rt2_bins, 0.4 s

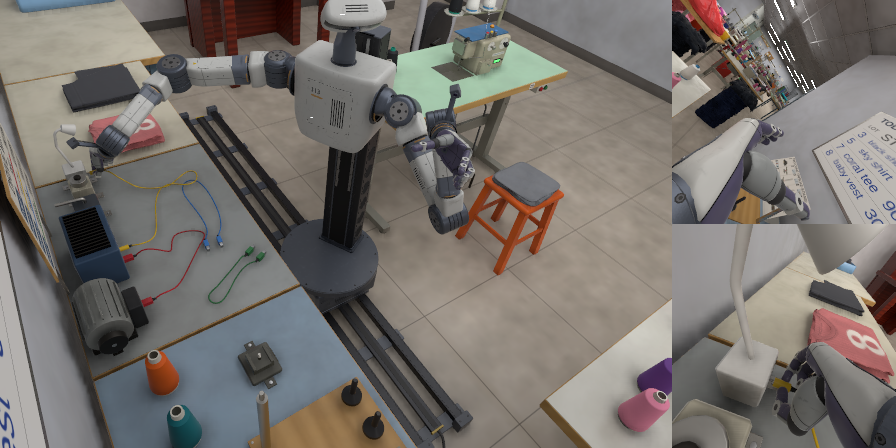R 570 -617 835, 28 -18 -94, -53 -85 1, 2, tips 19 34 106, 18 56 108, 6 45 62, -10 43 56, -22 42 51. L 448 433 1268, 96 -23 13, -24 -97 1, 96, tips 15 12 123, 21 -106 124, 4 -106 125, -13 -107 122, -28 -104 102. Base. Camera 1267 570 1851, -65 -28 -71, -47 88 8

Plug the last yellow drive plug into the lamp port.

0 131 127 127 128 128 124 255 128 131 127 129 125 126 128 128 128 128 128 128 128 128 128 128 128 128 128 128 128 0 128 128 128 128 128 128 128 128 128 128 128 128 128 128 128 128 128 128
